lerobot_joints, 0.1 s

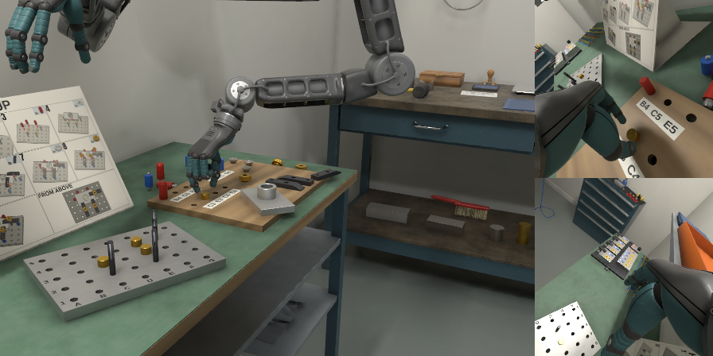R joints 47 7 -38 89 12 -93 37, 635 -48 370, 0 0 -100, 100 0 0, 96, tips 15 -12 123, 21 106 124, 4 106 125, -13 107 122. L joints -11 22 -60 111 -26 -61 50, 252 -11 50, 0 1 -100, -94 34 1, 19, tips 15 -23 124, 15 -71 125, 7 -44 74, -10 -40 66. Torso joints 553. Base. Camera 1303 565 471, -88 -35 -32, -38 93 1
{"right_j1.pos": 47.3, "right_j2.pos": 7.2, "right_j3.pos": -37.6, "right_j4.pos": 89.0, "right_j5.pos": 12.0, "right_j6.pos": -92.8, "right_j7.pos": 37.1, "right_grip.pos": 100, "right_thumb_x.pos": 14.9, "right_thumb_y.pos": -12.0, "right_thumb_z.pos": 123.1, "right_index_x.pos": 21.1, "right_index_y.pos": 105.7, "right_index_z.pos": 124.2, "right_middle_x.pos": 4.0, "right_middle_y.pos": 106.3, "right_middle_z.pos": 125.3, "right_ring_x.pos": -12.5, "right_ring_y.pos": 106.7, "right_ring_z.pos": 121.6, "left_j1.pos": -10.9, "left_j2.pos": 22.1, "left_j3.pos": -60.0, "left_j4.pos": 111.0, "left_j5.pos": -26.5, "left_j6.pos": -61.2, "left_j7.pos": 50.1, "left_grip.pos": 20, "left_thumb_x.pos": 15.0, "left_thumb_y.pos": -23.5, "left_thumb_z.pos": 123.8, "left_index_x.pos": 14.8, "left_index_y.pos": -71.2, "left_index_z.pos": 125.4, "left_middle_x.pos": 6.6, "left_middle_y.pos": -43.8, "left_middle_z.pos": 74.1, "left_ring_x.pos": -9.8, "left_ring_y.pos": -40.3, "left_ring_z.pos": 65.9, "t1.pos": 552.7, "forward.pos": 0.0, "left.pos": 0.0, "turn_left.pos": 0.0}

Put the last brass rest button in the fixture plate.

{"right_j1.pos": 47.3, "right_j2.pos": 7.2, "right_j3.pos": -37.6, "right_j4.pos": 89.0, "right_j5.pos": 12.0, "right_j6.pos": -92.8, "right_j7.pos": 37.1, "right_grip.pos": 100, "right_thumb_x.pos": 14.9, "right_thumb_y.pos": -12.0, "right_thumb_z.pos": 123.1, "right_index_x.pos": 21.1, "right_index_y.pos": 105.6, "right_index_z.pos": 124.3, "right_middle_x.pos": 3.9, "right_middle_y.pos": 106.3, "right_middle_z.pos": 125.3, "right_ring_x.pos": -12.6, "right_ring_y.pos": 106.7, "right_ring_z.pos": 121.6, "left_j1.pos": -10.6, "left_j2.pos": 21.5, "left_j3.pos": -59.8, "left_j4.pos": 108.0, "left_j5.pos": -26.9, "left_j6.pos": -58.8, "left_j7.pos": 51.1, "left_grip.pos": 14, "left_thumb_x.pos": 15.0, "left_thumb_y.pos": -26.5, "left_thumb_z.pos": 124.8, "left_index_x.pos": 14.8, "left_index_y.pos": -66.2, "left_index_z.pos": 125.4, "left_middle_x.pos": 6.5, "left_middle_y.pos": -44.0, "left_middle_z.pos": 74.2, "left_ring_x.pos": -9.9, "left_ring_y.pos": -40.3, "left_ring_z.pos": 65.5, "t1.pos": 552.7, "forward.pos": 0.0, "left.pos": 0.0, "turn_left.pos": 0.0}
